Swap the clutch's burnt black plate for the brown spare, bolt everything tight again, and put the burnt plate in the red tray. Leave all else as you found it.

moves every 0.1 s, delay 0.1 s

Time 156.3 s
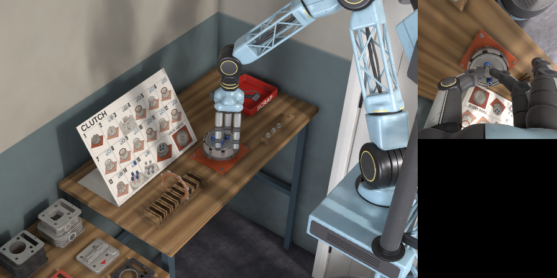C541 R521847671500600500485500401010t500482675i530600675m500515678r470595676e608705651

R500500500500552500500t500499500i500512492m500503500r500516491
R500500500500551500500t500499501i500514491r500520488e489494483
R500500500500551500500i500515490r500520487
R501499500500551500500t500499501i500514489r500515489
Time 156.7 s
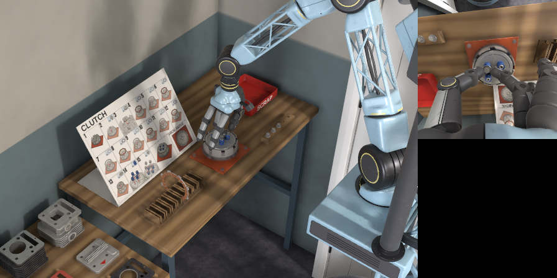C541 R521847671500600500422500437013t500481675i530611668m500517678r470610668e603701643

R500499500500551500500i500511491r500511492
R500499500500551500500r500507494
R500500501500551500500
R500500500500550500500
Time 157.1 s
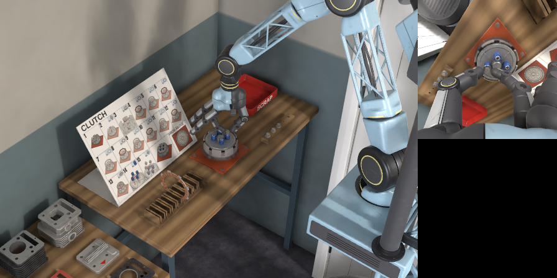C541 R521847672500600500400500504014t500480676i530623658m500518678r470623658e598699636

R500500500500549500500i500501499r500501499
R500499500500549500500
R500500500500549500500
R500500500500549500500
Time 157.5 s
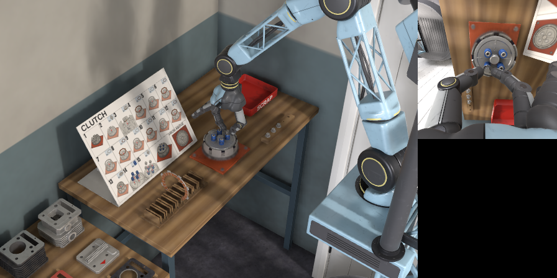C541 R521847672500600500427500568014t500480676i530624657m500518678r470624657e593698630

R501500500500549500500
R501500500500549500500e493499490
R500500499500549500500
R500500500500549500500
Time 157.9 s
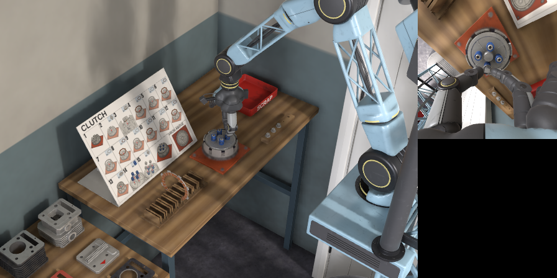C541 R521847672500600500488500599014t500480676i530625657m500518678r470624657e590698625

R500500499500549500500
R500500500500549500500
R500500500500549500500
R500500500500549500500
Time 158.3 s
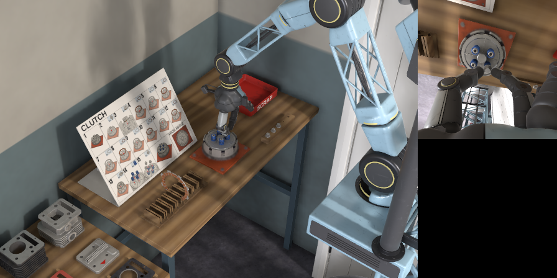C541 R521847672500600500555500584014t500480676i530625657m500518678r470624657e586697620

R500500500500549500500
R500500500500549500500
R500501500500549500500
R500502500500548499500
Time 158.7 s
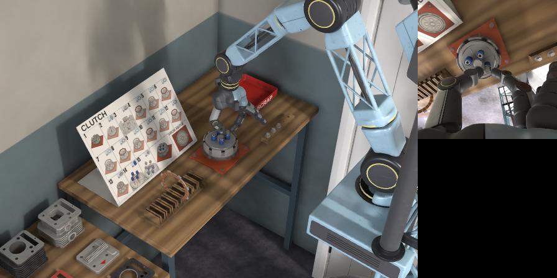C541 R521847672500600500596500529014t500480676i530625657m500518678r470624657e582698614

R500503500500538499500
R500504500500520500500e495502499
R501504500
R501502501500500500500
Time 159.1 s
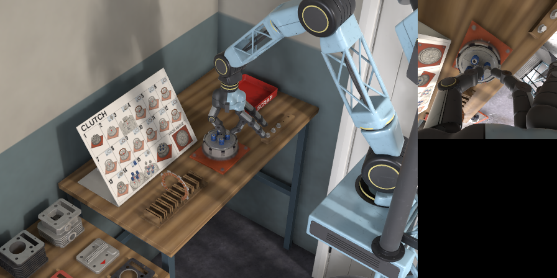C541 R521848671500600500599500485014t500480676i530625657m500518678r470624657e578698611

hold
R499500500
hold
Rt500502500m500499500
Rt500505500m500496500
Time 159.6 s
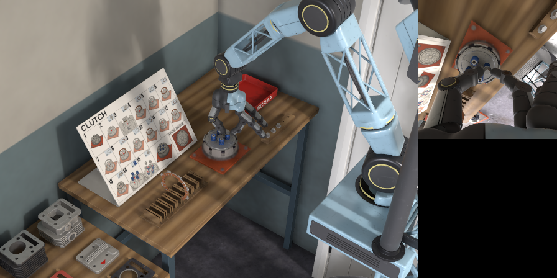C541 R521849672500600500599500486014t500480676i530625657m500518678r470624657e578699612

Rt500505500
Rt500505500m500496500
Rt500502499m500498499
Rt500505498i500496503m500492497r500496503
R500500500500497500500t500508496i500493506m500487494r500493506
R500500500500481500500t500510496i500493506m500486494r500492506
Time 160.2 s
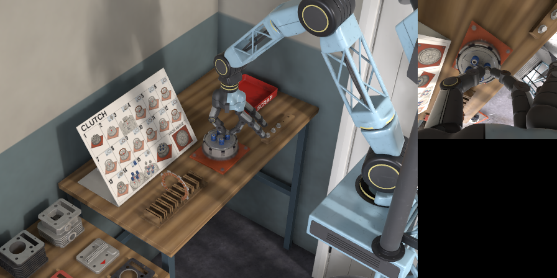C541 R521849672500600500599500486009t500483676i530624657m500515678r470624657e578699612

R500500500500463500500t500510496i500492506m500486495r500492506
R500500500500452500500i500492506m500486495r500492506
R500500500500450500500i500492506r500492505
R500500500500451501500i500492505r500492505
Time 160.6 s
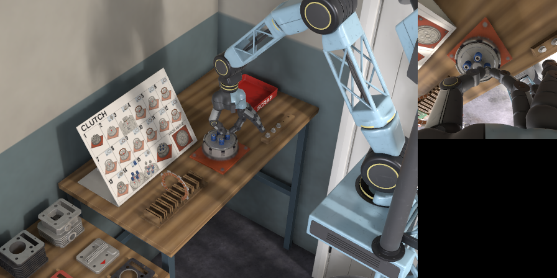C541 R521849672500600500598500520007t500484676i530616664m500514677r470615664e580698615

R500500500500451501500i500492505r500492505
R500500500500451500500i500492505r500493504
R500500500500451500500i500492505r500493504
R500500500500451500500i500492504r500493504e513500516
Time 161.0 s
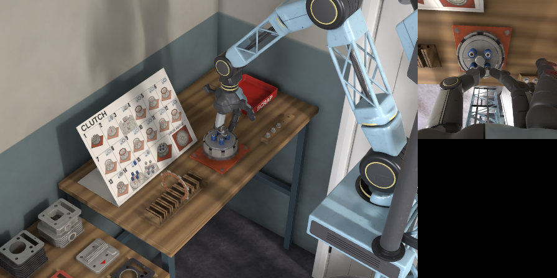C541 R521849672500600500555500584007t500484676i530606671m500514678r470605670e584698619

R500499500500451500500
R500500500499451500500i500496502r500494503
R500500500499451500500i500496502r500495503
R500500500500450500500
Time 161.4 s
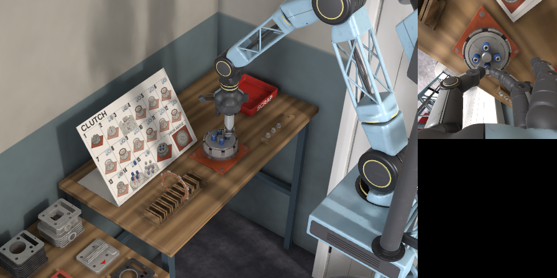C541 R521849672501600500488500599007t500484676i530598675m500514678r470598674e589698625

R500500500500449500500
R500499500500449500500
R500500500499449500500
R500500500500449500500
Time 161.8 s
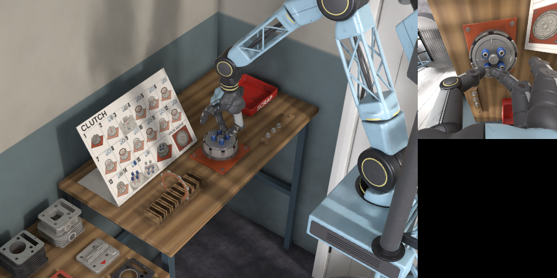C541 R521849672500600501426500567007t500484676i530595676m500514678r470595676e593699630

R500500500500449500500
R500500500500449500500
R500500500499449500500e513506520
R500500499500449500500
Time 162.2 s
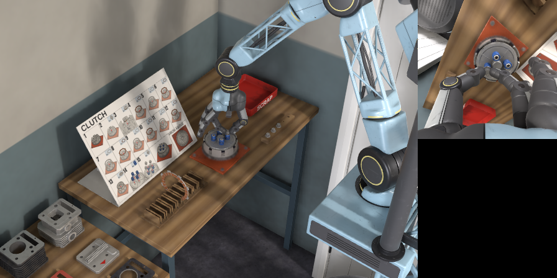C541 R521849672500600501400500501007t500484676i530595676m500514678r470595677e597700636

R500500499500449500500
R500500499500449500500
R500500499500449499500
R500500499500449500500e513509521
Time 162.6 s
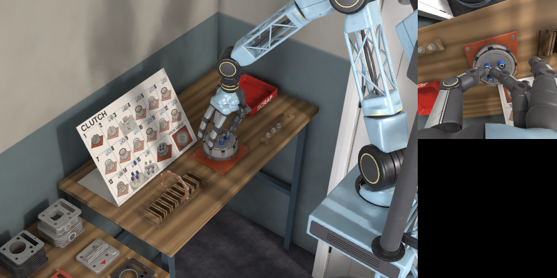C541 R521849672500600500424500435007t500484676i530595676m500514678r470595677e603702644

R500500499500449500500
R500500500500449500500
R500500500501448500500
R500500500500449500500e515513524
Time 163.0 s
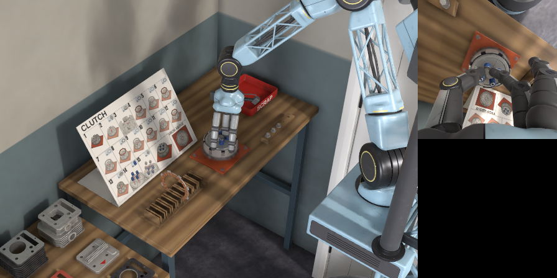C541 R521849671500600500487500401007t500483676i530595676m500514678r470595677e608706652

R500500500500463500500
R500500500500483500500
hold
hold
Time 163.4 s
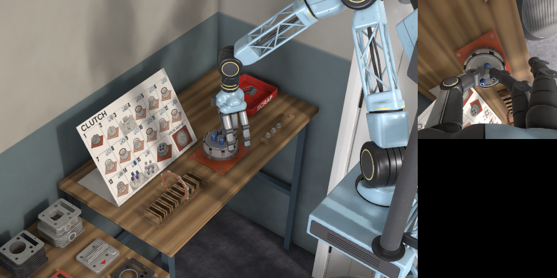C541 R521849671500600500538500407007t500484676i530595676m500514678r470595677e612710659

R500499500t500509496m500488495
R500497499t500504499m500495498
R500496499t500499500m500499500
R500494499500503500500m500501500
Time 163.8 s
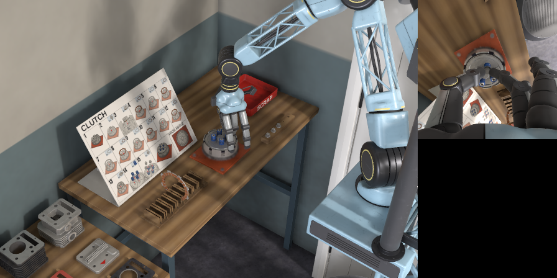C541 R521849671500600500537500407007t500484676i530595676m500514678r470595677e612710659

R500496500500520500500t500499500
R500499500500539500500m500502500
R500500500500550500500t500497500i500512494m500503500r500512493
R500499500500551500500i500517491r500517491
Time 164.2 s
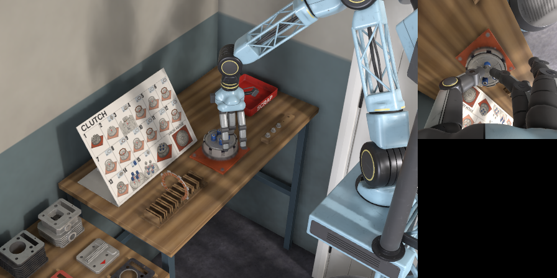C541 R521847671500600500512500401009t500482676i530595676m500515678r470595677e610707654

R501499500500551500500i500517490r500516491
R500500500500551500500i500514491m500501500r500514491e489492482
R500500500500551500500i500512491r500512491
R500500501500551500500i500510492r500511491
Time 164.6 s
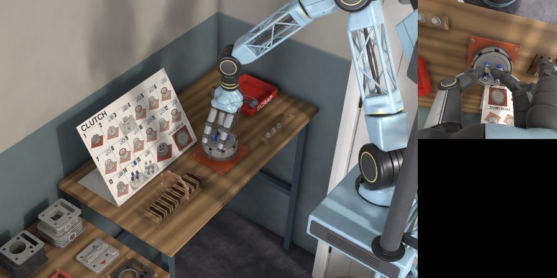C541 R521847671500600500443500418014t500480676i530612667m500517678r470612667e605702646

R500499500500551500500i500506494r500508493
R500499500500551500500r500505496
R501500500500551500500
R500500501500551500500i500508493
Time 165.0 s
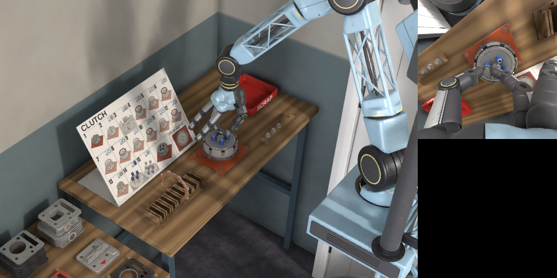C541 R521847671500600500403500477014t500480676i530618662m500518678r470623658e600700638

R500500500500550500500
R500499500500550500500i500505496
R500499500500549500500i500502498
R500500499500549500500r500500499
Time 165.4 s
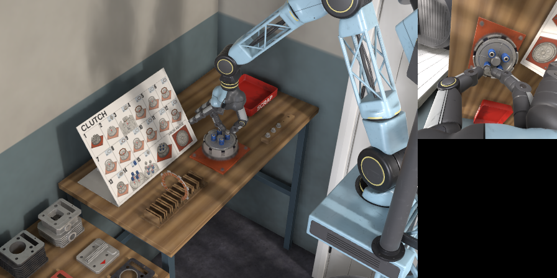C541 R521847672500600500412500547014t500480676i530625657m500518678r470624657e595698632

R500501500500549500500e493499490
R501500500500549500500r500501499
R501500500500549500500
R500500499500549500500
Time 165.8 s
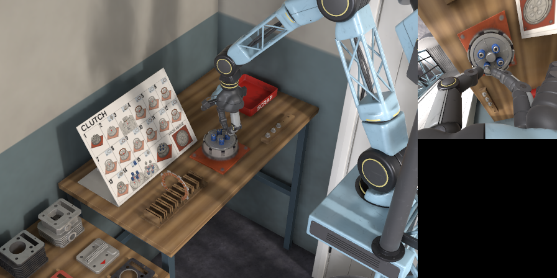C541 R521847672500600500463500593014t500480676i530625657m500518678r470624657e592698627

R499500499500549500500
R500500500500549500500
R500500500500549500500
R500500500500549500500
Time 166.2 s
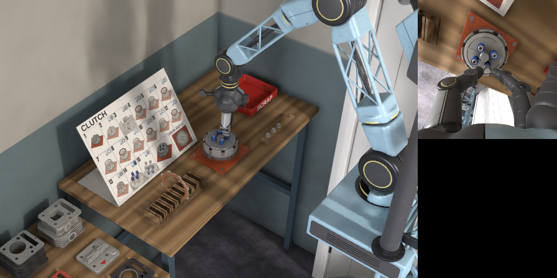C541 R521847672500600500531500595014t500480676i530625657m500518678r470625656e588697622

R500499500500549500500
R500500500500548500500
R500500500500548500500
R500501500500549499500
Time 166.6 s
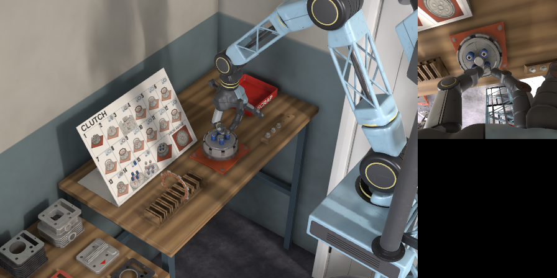C541 R521847672500600500585500553014t500480676i530625657m500518678r470625657e584697616

R500501500500549499500
R500503500500539500500e492502494
R500505500500520500500
R501505501
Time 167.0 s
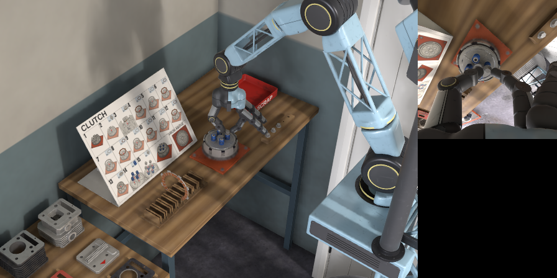C541 R520847671500600500600500491014t500480676i530625657m500518678r470625657e580698612

hold
hold
hold
hold
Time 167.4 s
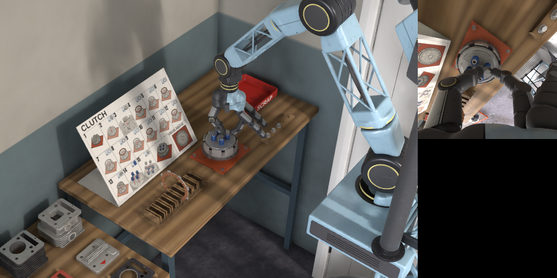C541 R521849672500600500599500486014t500480676i530625657m500518678r470625657e579699613

Rt500503500m500499500
Rt500506500m500495500
hold
Rt500506500m500495500
Rt500503498i500499501m500496498r500499501
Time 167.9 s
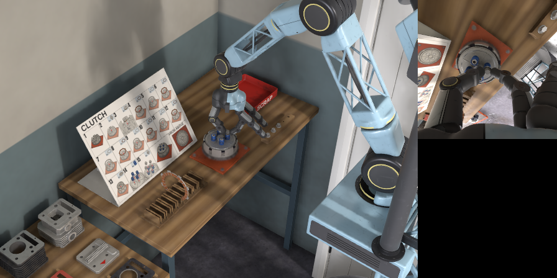C541 R521848672500600500599500486009t500483677i530625657m500516679r470625657e579699613

R501500500500497500500t500506497i500495504m500491496r500494505
R501500500500481500500t500509495i500493506m500485493r500493506
R500500500500463500500t500510496i500493506r500493506
R500500500500453500500t500511496i500492506r500492506
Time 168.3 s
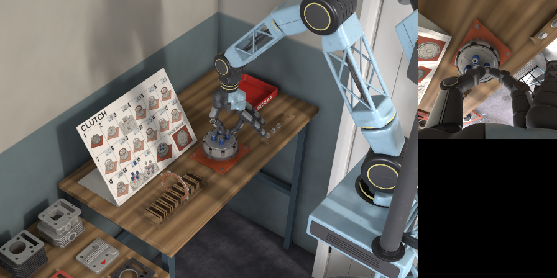C541 R521849672500600500600500503007t500484676i530620661m500514678r470620661e579698613

R500500500500451501500i500492506r500492506
R500499500500451501500i500492506r500492506
R501499500500451500500t500510496i500492505r500492505
R500500500500451500500i500492505r500492505
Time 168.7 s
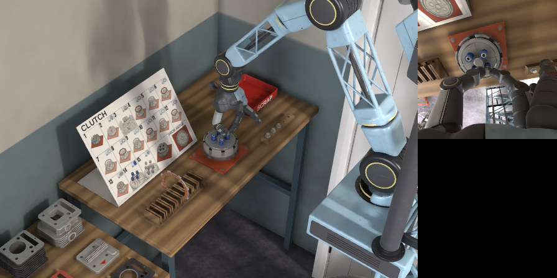C541 R521849672500600500575500566007t500484676i530611668m500514678r470611668e583698618

R500500500500451500500i500492505r500492505
R500499500500451501500i500492504r500492505e513500515
R500499500500451501500
R500499501500451500500
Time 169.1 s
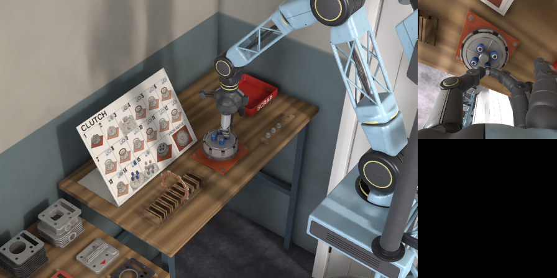C541 R521849672500600500515500599007t500484676i530601674m500514678r470602674e587698623

R500499501500451500500i500495502r500499500
R500499500500450500500
R500499500500449500500
R500499500500449500500i500498501r500498501
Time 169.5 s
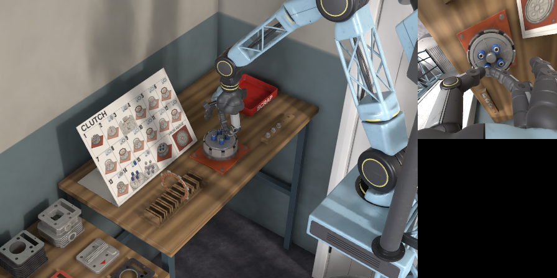C541 R521849672500600500447500585007t500484676i530596676m500514678r470599675e591698628

R500499500500449500500
R500499500500449500500e513504519
R500499500500449500500
R500500500500449500500
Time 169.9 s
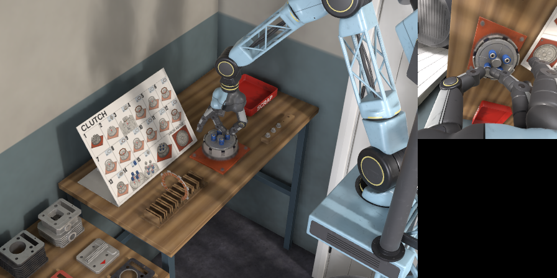C541 R521849672500600500404500528007t500484676i530595676m500514678r470597676e596699634

R500500500500449500500
R500500500500449499500
R500500500500449499500
R500500499500449500500
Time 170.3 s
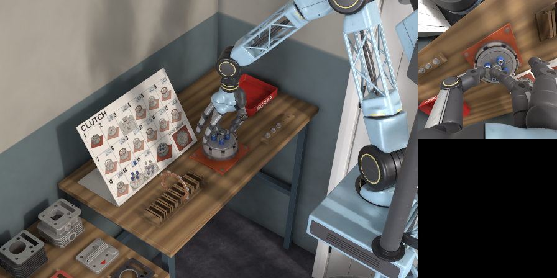C541 R521849672500600500409500458007t500484676i530595676m500514677r470597676e601701641

R500500499500449500500
R500500499500449500500
R500500499500449500500e514511523
R500500499500448500500
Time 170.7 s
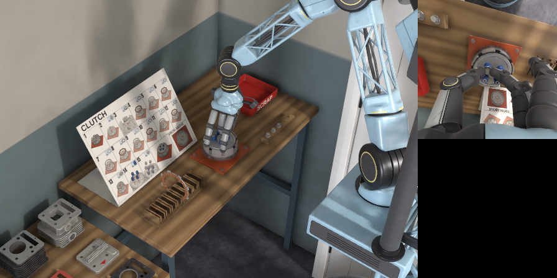C541 R521849672500600500460500408007t500484676i530595676m500514677r470597676e606704648

R500500500500448500500
R500500499500449500500
R500500500500464500500
R500500500500483500500
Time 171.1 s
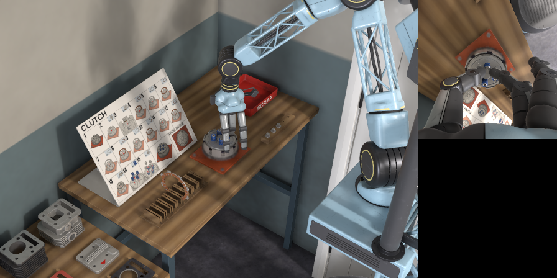C541 R521849672500600500531500405007t500484676i530595676m500514677r470597676e612709658

hold
hold
R500498499t500509496m500488495r500499500
R500497499t500504498m500494498
R500495499t500499500m500501500r500501500
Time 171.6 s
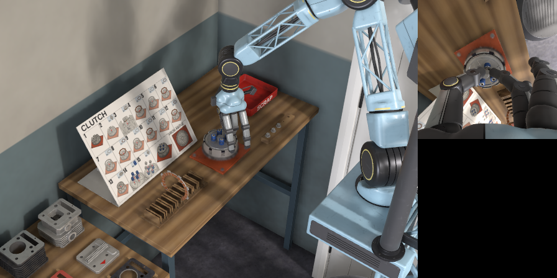C541 R521849672500600500538500407007t500484676i530595676m500514677r470597676e613710660

R500494500500504500500r500501500
R500495500500520500500m500501500
R501499500500539500500t500499500m500502500
R500500499500549500500t500497500i500515492m500503500r500513492
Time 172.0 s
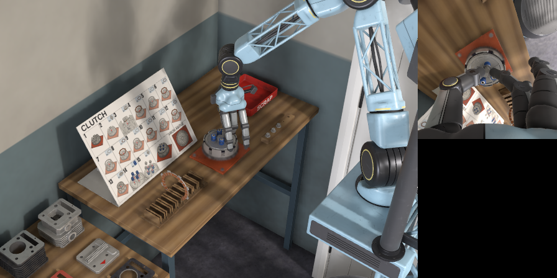C541 R521847671500600500528500404009t500483676i530595676m500515677r470598676e613709658

R500500500500551500500i500517491r500520487e487489480
R500500500500551500500i500517490
R501500501500552500500i500514491r500512491
R500499500500551500500i500512491r500508494
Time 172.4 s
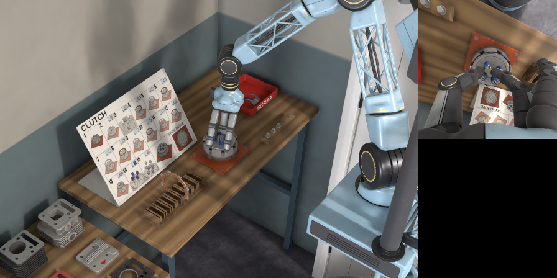C541 R521847672500600500458500409014t500480676i530610668m500518677r470614666e607704649

R500499500499551500500i500510492r500507495
R500500500499551500500i500505495r500506496
R500500500500551500500i500503497
R500499500500551500500m500500501r500501499
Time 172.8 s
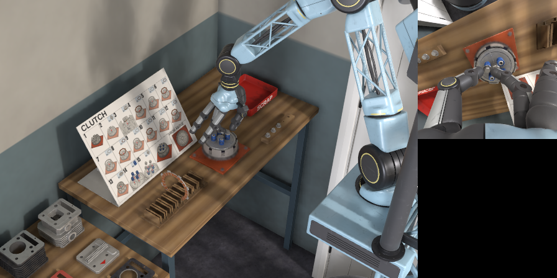C541 R521847672500600500408500460014t500480676i530619662m500518678r470623658e602701641

R501499500500551500500i500506495r500501499e491496485
R501500500500550500500r500502498
R500500500500549500500r500503497
R499500500500549500500
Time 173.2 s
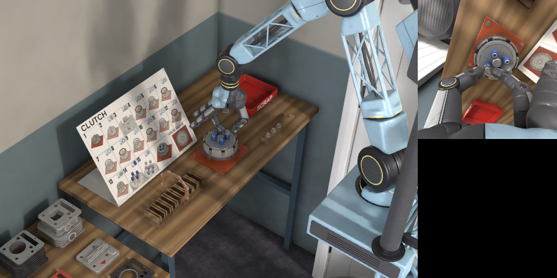C541 R521847672500600500405500531014t500480676i530621660m500518678r470622659e597699634

R500499500500549500500
R501500500500549500500
R500500500500549500500
R500500500500549500500
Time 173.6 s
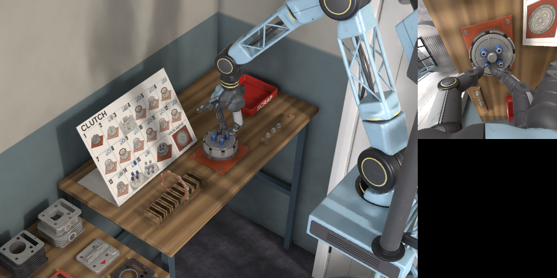C541 R521846672500600500447500585014t500480676i530624657m500518678r470622659e593698628

R500500500500549500500
R500500499500549500500
R500500499500549500500e493500491
R500500500500549500500
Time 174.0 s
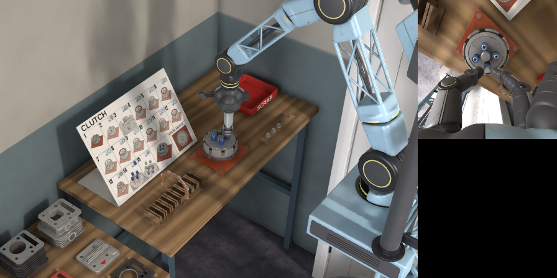C541 R521847672500600500514500599014t500480676i530624657m500518678r470622659e589697623

R501500501500549500500
R500500500500549500500
R500500500500549500500
R500500500500549500500
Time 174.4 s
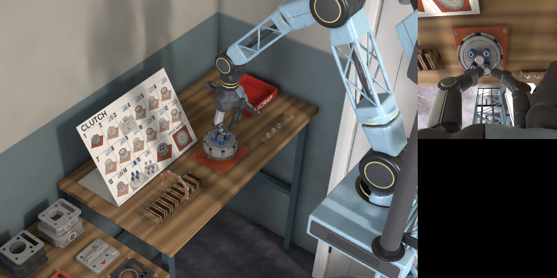C541 R521847672500600500574500567014t500480676i530624657m500518678r470622659e586697619

R500501500500549500500
R500502500500549500500
R500503500500538500500
R500504500500520500500
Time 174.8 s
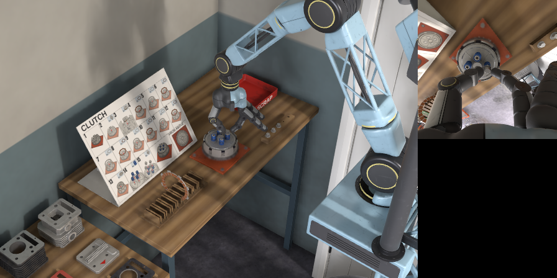C541 R521847672500600500600500503014t500480676i530624657m500518678r470622659e581698614

R500504500
hold
hold
hold
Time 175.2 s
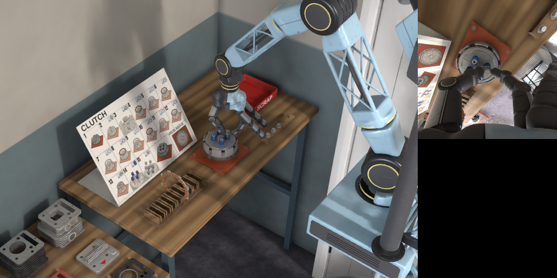C541 R521848672500600500599500486014t500480676i530624657m500518678r470622659e579698613

Rt500504500m500496500r500503498
Rt500506500m500494500
hold
Rt500501499m500497499
Rt500504497i500499501m500492496r500498502
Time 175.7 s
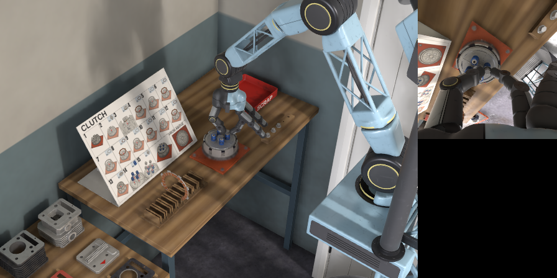C541 R521848672500600500599500486009t500483677i530624657m500515679r470624657e580698613

R500501500500497500500t500508496i500495504m500487494r500493506
R500501500500481500500t500510496i500491508m500485493
R500500500500463500500r500492506
R500500500500452500500i500492506r500492506
